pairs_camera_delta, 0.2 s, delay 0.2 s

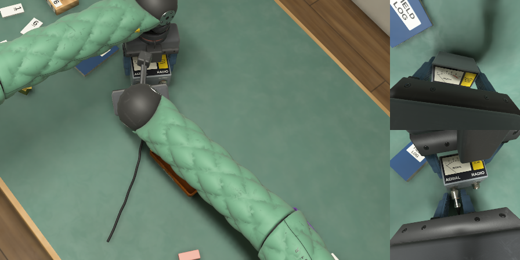R -117 -80 1315, -9 -19 98, 99 -15 6, 28. L -102 -139 1346, -12 50 86, 98 -10 19, 85. Camera 1184, 13 -43 -89

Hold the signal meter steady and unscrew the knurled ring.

R: position x=+2 y=-1 z=+0 rotation rx=-6.0 ry=-34.5 rz=+15.5 | L: position x=-1 y=+0 z=+1 rotation rx=+0.1 ry=-0.3 rz=+0.2 grip=-10
